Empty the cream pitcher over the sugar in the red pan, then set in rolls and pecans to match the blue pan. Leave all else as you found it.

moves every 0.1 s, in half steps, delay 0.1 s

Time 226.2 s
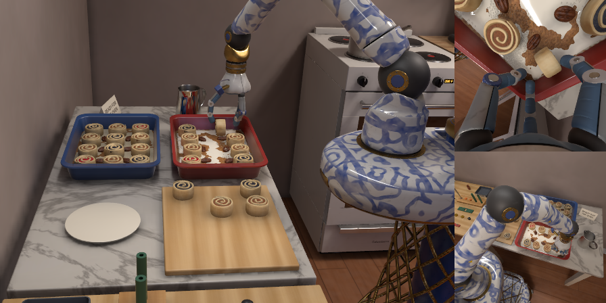C524 R511641624500600500452500588046t500484646i553531646m487508646e548524576

R514494500
R512494500
R512494500
R514496498
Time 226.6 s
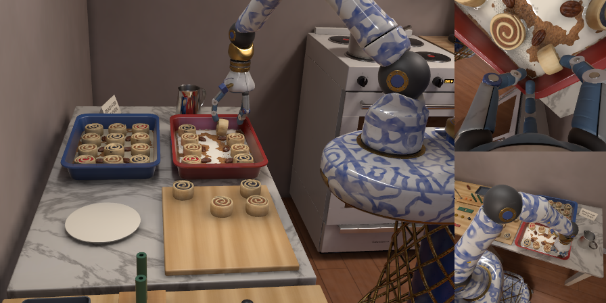C524 R513639624500600500452500588046t500484646i554531646m487508646e550522576

R514496498
R512496500
R514496500
R514496500
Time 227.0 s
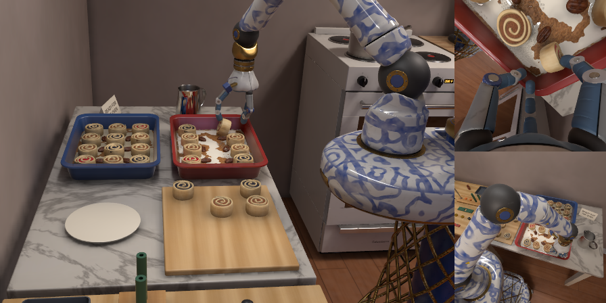C524 R516639623500600500452500588046t500484646i554531646m487508646e551520576

R514496500
R510492500
R502480500
R494468500
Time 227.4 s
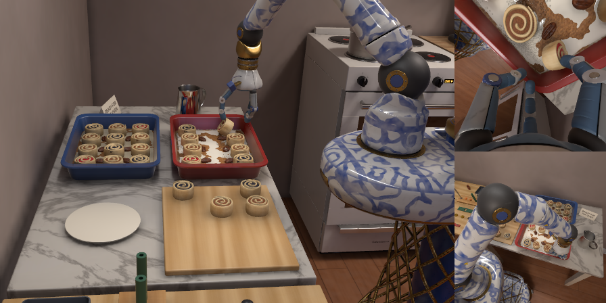C524 R519637623500600500452500588046t500484646i554531646m487508646e553519576

R490464500
R488468502
R492482500
hold
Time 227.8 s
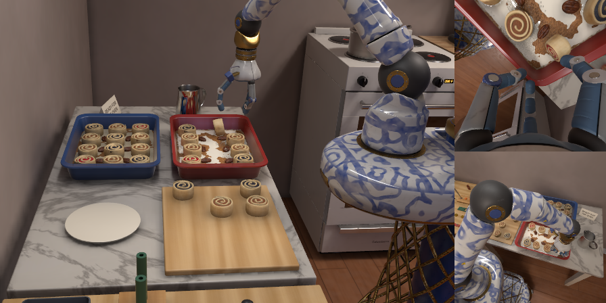C524 R517630624500600500452500588046t500484646i554531646m487508646e555516573

hold
hold
hold
hold
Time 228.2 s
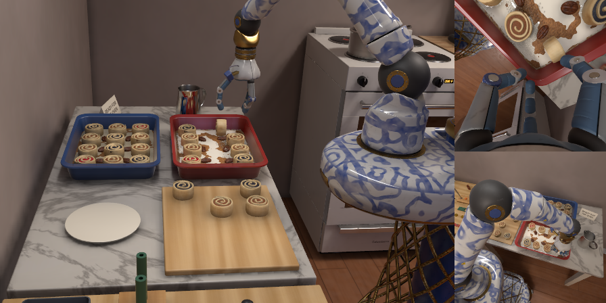C524 R516630623500600500452500588046t500484646i554531646m487508646e555516573

hold
hold
hold
hold
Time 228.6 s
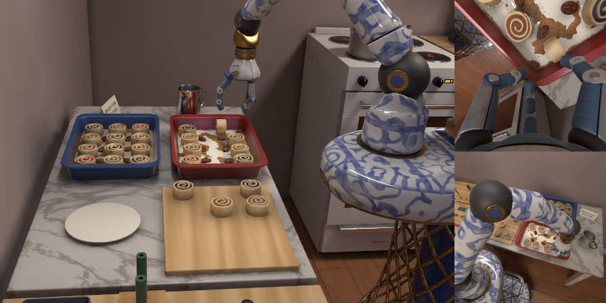C524 R516630623500600500452500588046t500484646i554531646m487508646e555516573

hold
hold
hold
hold
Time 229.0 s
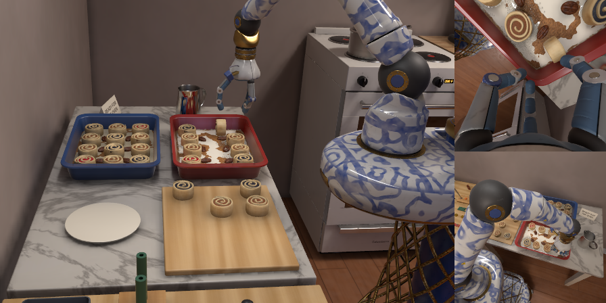C524 R516630623500600500452500588046t500484646i554531646m487508646e555516573

hold
hold
hold
hold
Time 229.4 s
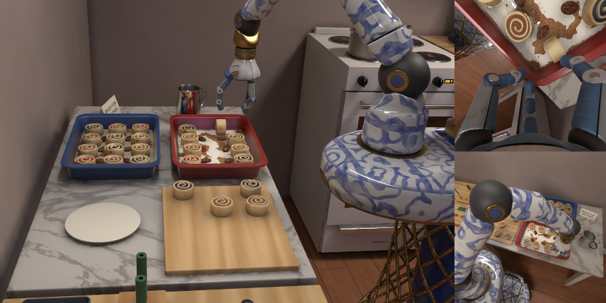C524 R516630623500600500452500588046t500484646i554531646m487508646e555516573

hold
hold
hold
hold
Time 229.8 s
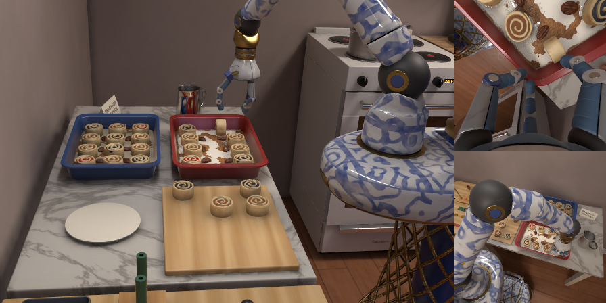C524 R516630623500600500452500588046t500484646i554531646m487508646e555516573

hold
hold
hold
hold
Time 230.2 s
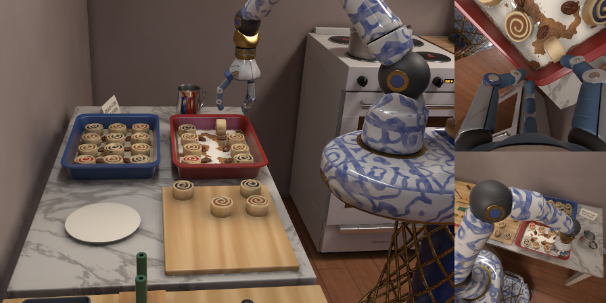C524 R516630623500600500452500588046t500484646i554531646m487508646e555516573

hold
hold
hold
hold
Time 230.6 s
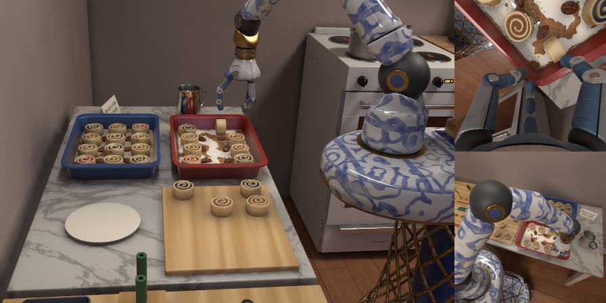C524 R516630623500600500452500588046t500484646i554531646m487508646e555516573

hold
hold
hold
hold
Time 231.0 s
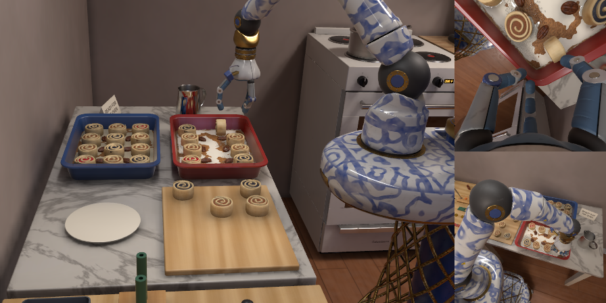C524 R516630623500600500452500588046t500484646i554531646m487508646e555516573

hold
hold
hold
hold
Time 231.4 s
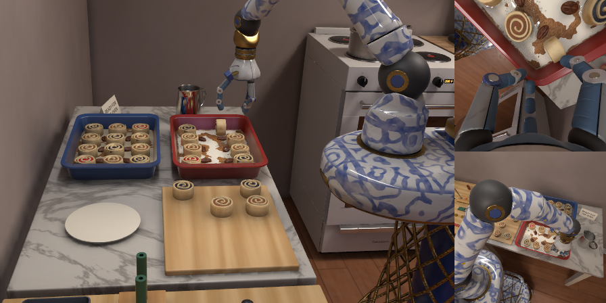C524 R516630623500600500452500588046t500484646i554531646m487508646e555516573

hold
hold
hold
hold
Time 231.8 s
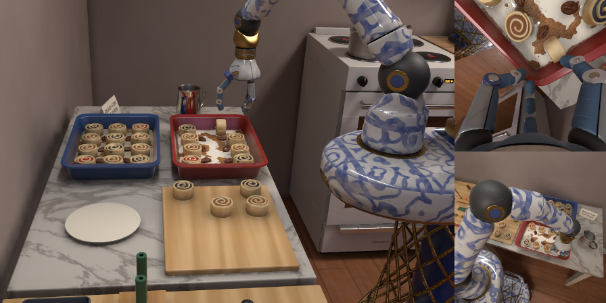C524 R516630623500600500452500588046t500484646i554531646m487508646e555516573

hold
hold
hold
hold
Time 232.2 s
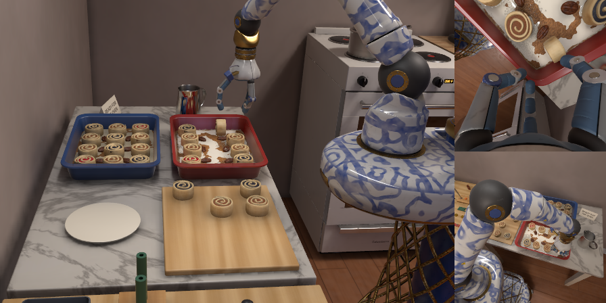C524 R516630623500600500452500588046t500484646i554531646m487508646e555516573

hold
hold
hold
hold
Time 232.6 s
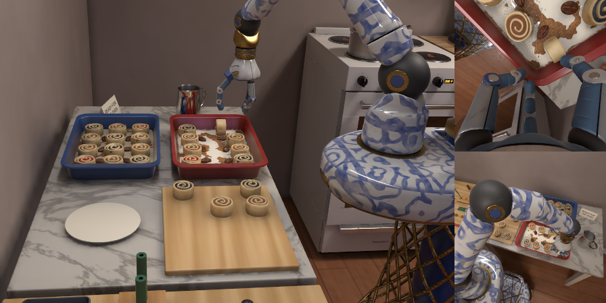C524 R516630623500600500452500588046t500484646i554531646m487508646e555516573

hold
R486500500502500490500
R470502500502500480500
R460506500500500474500
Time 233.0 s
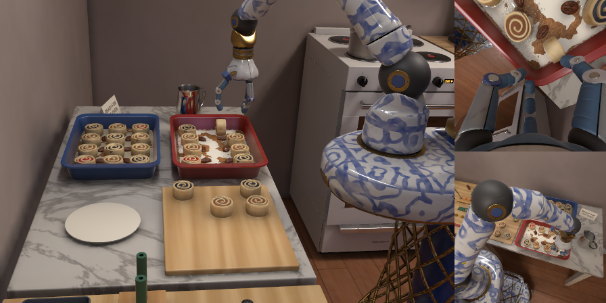C524 R515630623505600500452502588046t500484646i554531646m487508646e553517573

R464510502500500474500
R474518502500500482500
R484524500500500490500
R496526500
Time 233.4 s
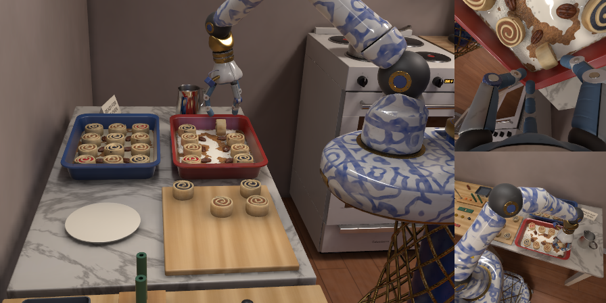C524 R508633624520598500453510588046t500484646i554531646m487508646e542527572

R502526500
R508518500
R514506500
R518500500
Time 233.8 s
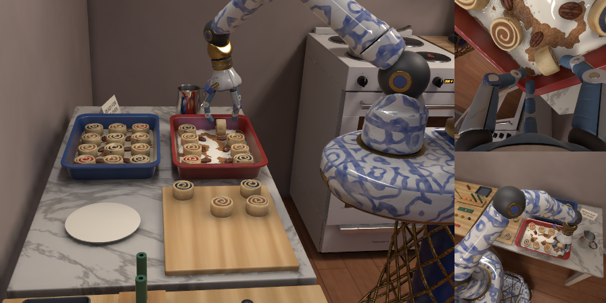C524 R509638624521598500453511588046t500484646i554531646m487508646e540530573

R520498500
R518498500
R518498500
R518498500
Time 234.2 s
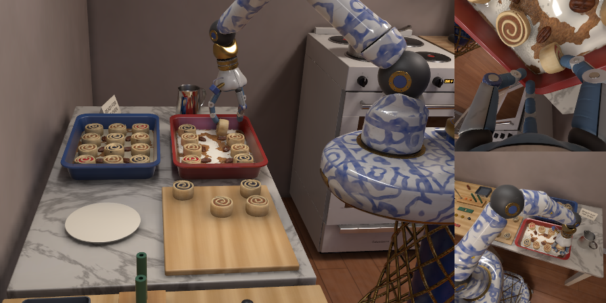C524 R513637623521598500453510588046t500484646i554531646m487508646e542528573

R520498500
R518498500
R518498498
R518498498
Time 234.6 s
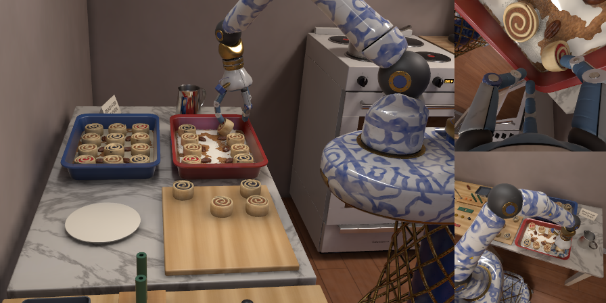C524 R517637623521598500453510588046t500484646i554531646m487508646e544526573

R518498498
R516494500
R514486500
R508470500
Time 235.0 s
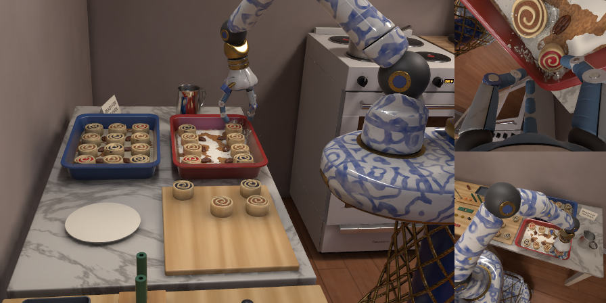C524 R521636623521598500453510588046t500484646i554531646m487508646e545524573

R504456500
R502454500
R502460500
R502476500
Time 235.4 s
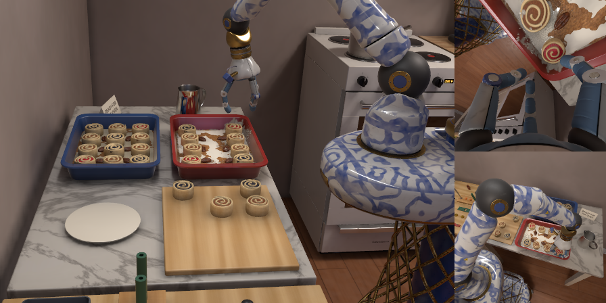C524 R522628623521598500453510588046t500484646i554531646m487508646e549520571

hold
hold
hold
hold
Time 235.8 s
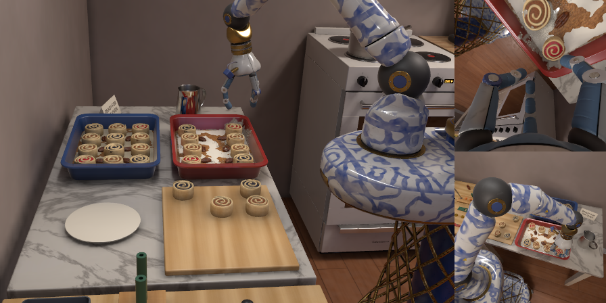C524 R522626623521598500453510588046t500484646i554531646m487508646e550519570

hold
hold
hold
hold
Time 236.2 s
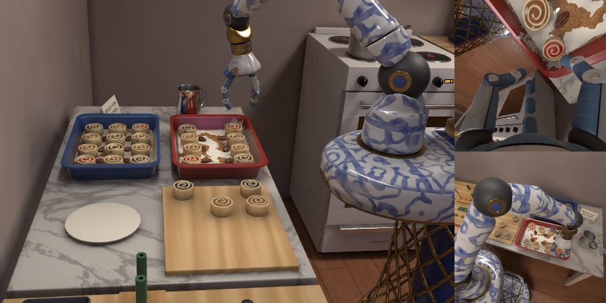C524 R522626623521598500453510588046t500484646i554531646m487508646e550519570

hold
hold
hold
hold
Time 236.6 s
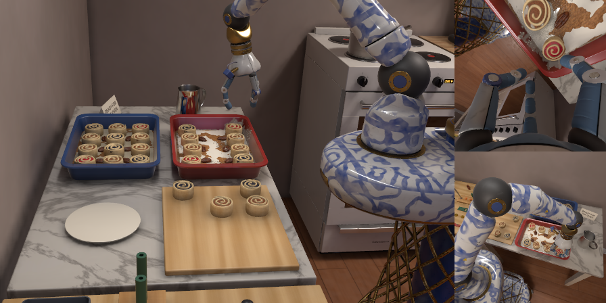C524 R522626623521598500453510588046t500484646i554531646m487508646e550519570

hold
hold
R500500460500488502500t500484500i474485500m485508500
R500502416498476504500t500481500i477486500m483510500
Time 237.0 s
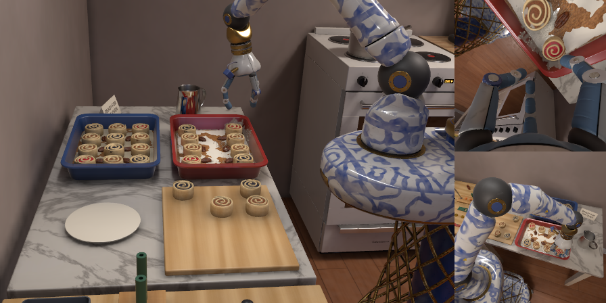C524 R522626623521598500453510587046t500484646i553531647m486508646e550519570

R502502382496468506500
R502504372496464506500
R502504366496462506500i498499500
R502504364494462506500
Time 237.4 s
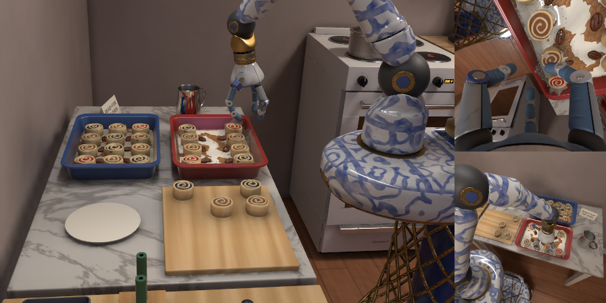C524 R522627598516599503432509573053t500465646i531518646m470517646e555510559

R502504364494462506500
R502504366494462506500
R502504366494462506500
R502504366494462506500
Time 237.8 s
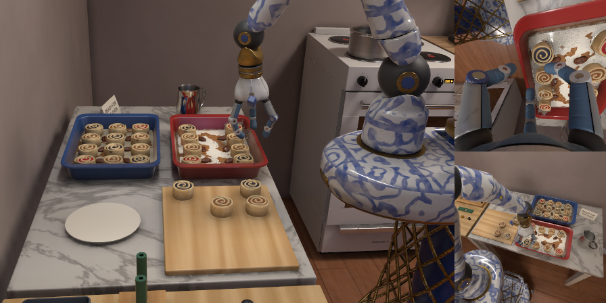C524 R522628569511599504414507551054t500465646i531518647m470518646e563504548

R500504366494462506500
R500504366494462506500
R500506366494462506500
R502506366494462506500
